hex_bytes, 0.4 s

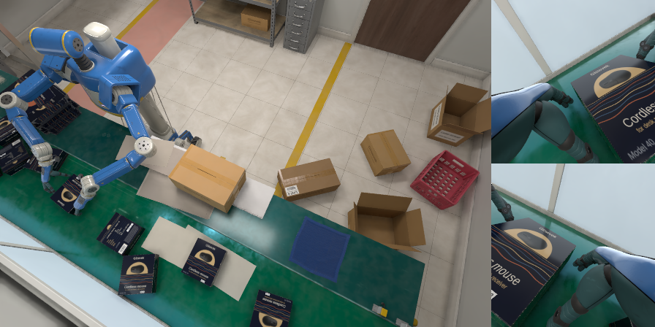R -1138 1320 513, 27 95 -15, -49 0 -87, 96, tips 15 -12 123, 22 106 124, 4 106 125. L -950 1319 391, -26 95 17, 55 0 83, 96, tips 15 12 123, 21 -104 125, 4 -106 125. Base. Camera 2130, -4 90 42, 100 5 0

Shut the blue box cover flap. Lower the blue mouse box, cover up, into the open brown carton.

85280C81D7F37E77FB00080080080080080080080080080084E7FC81A800800800000800800800800800800800800800800800800
